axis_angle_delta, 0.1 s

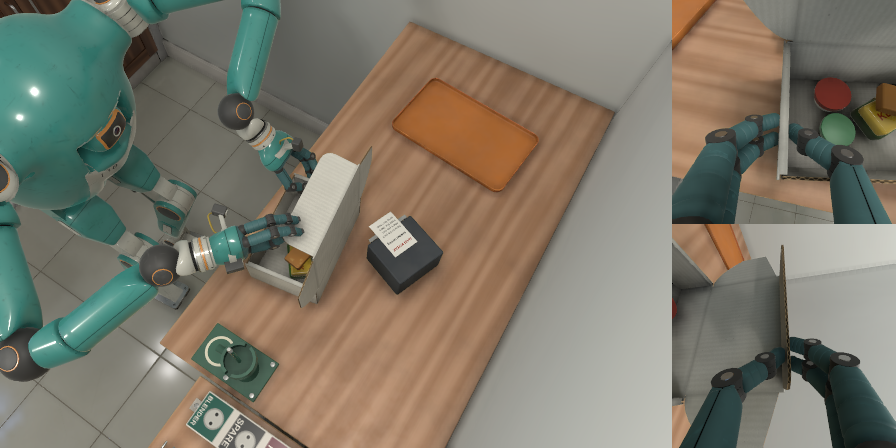R 649 -87 1043, 74 67 -8, 11 0 99, 0, tips 0 -5 145, 12 10 147, -12 8 146. L 587 100 872, 65 0 -76, -1 -100 -1, 5, tips 0 11 145, 12 -11 146, -12 -11 147. Base. Camera 889 -422 1904, -18 39 -90, 92 40 -1

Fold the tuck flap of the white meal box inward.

right position: 0.3 0.1 -1.6; rotation: -0.03 -1.00 -0.01 8.5; thumb: 0.0 0.9 -0.5; index: 0.0 -1.4 -0.6; middle: 0.0 -1.2 -0.5
left position: 0.0 0.0 0.0; gripper: 0.0; thumb: 0.0 -1.2 -0.5; index: 0.0 0.8 -0.4; middle: 0.0 1.0 -0.5
base: 0.0 0.0 0.0
